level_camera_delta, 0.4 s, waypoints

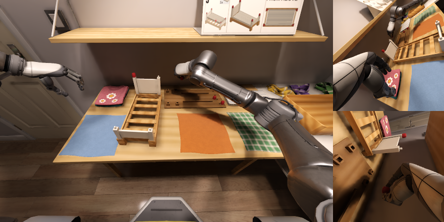R 97 350 649, 17 71 69, -97 -1 24, 8, tips 16 33 134, 17 65 135, 7 49 68, -11 46 60. L -413 284 409, 5 97 22, -78 18 -59, 49, tips 13 -18 134, 25 -84 135, 6 -83 135, -11 -84 131. Base. Head 0 45. Camera 1276, 0 71 70, 100 0 0

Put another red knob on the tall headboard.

R405444446506517500492t501512497i502489497m500500500r500500500 L500500500500500500499t500500500i500500500m500500500r500500500 B500500500
